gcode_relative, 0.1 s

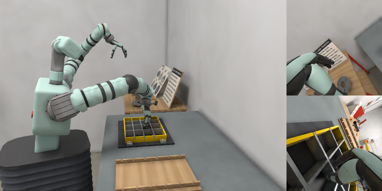R 505 -85 30, -28 1 -96, -17 -98 4, 0, tips 13 34 105, 18 47 106, 5 46 106. L 476 297 391, 0 0 -100, -100 0 0, 81, tips 13 10 103, 18 -89 104, 3 -90 105. Base. Camera 76 -1152 529, 36 90 -27, 93 -37 -2

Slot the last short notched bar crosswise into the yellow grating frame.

T1 G91 G1 X0.0 Y0.0 Z0.0 A0.0 B0.0 C0.0 S1.8
T1 M100 (thumb) 0.0 -1.2 0.0
T1 M100 (index) -0.1 1.5 0.0
